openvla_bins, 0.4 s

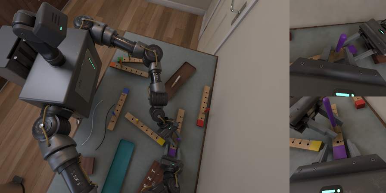R 159 298 803, 23 -54 81, 95 29 -8, 58. L 180 249 794, 56 78 28, -74 62 -26, 40. Base. Camera 869, 4 -35 -93

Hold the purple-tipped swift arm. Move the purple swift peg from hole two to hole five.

128 128 128 128 128 128 41 128 128 128 128 128 128 1 128 128 128
